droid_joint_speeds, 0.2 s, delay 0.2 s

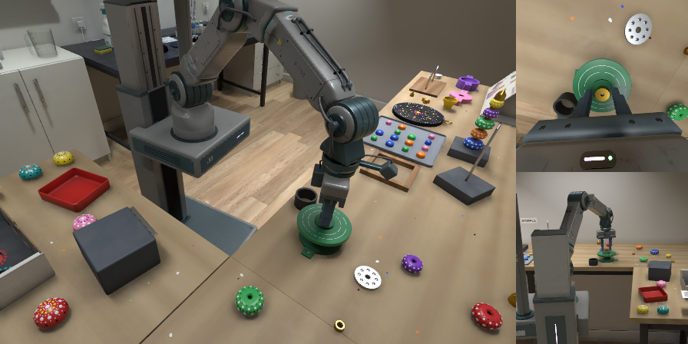R joints 21 40 -5 77 4 63 141, 610 -245 76, 1 0 -100, 21 -98 0, 37. Torso joints 451. Camera 675 -731 525, -35 72 -60, 88 47 6

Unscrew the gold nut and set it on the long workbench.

[-0.05, 0.01, -0.07, 0.00, 0.04, 0.00, 0.29, 0.66, 0.000]
